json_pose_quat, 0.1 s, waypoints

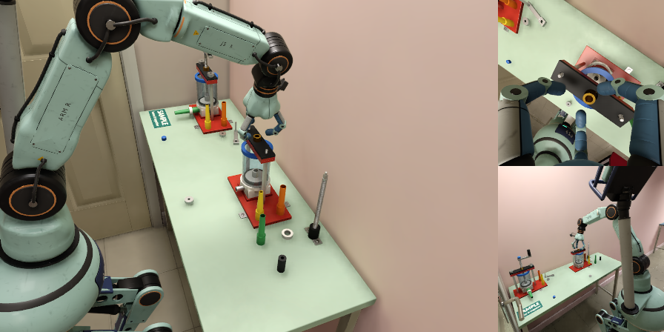R 502 91 215, 0 29 -96, 2 -96 -29, 51, tips 0 -33 134, 29 17 134, -29 17 134. Base. Camera 158 -691 741, 31 73 -60, 93 -36 3
{"arm": {"position": [0.502, 0.091, 0.215], "rotation": [0.146, -0.989, -0.008, 0.000], "gripper": 0.051, "thumb": [0.000, -0.033, 0.134], "index": [0.029, 0.017, 0.134], "middle": [-0.029, 0.017, 0.134]}, "base": [0.000, 0.000, 0.000]}

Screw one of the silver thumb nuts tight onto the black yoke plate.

{"arm": {"position": [0.502, 0.091, 0.222], "rotation": [0.147, -0.989, -0.008, 0.001], "thumb": [0.000, -0.034, 0.134]}}
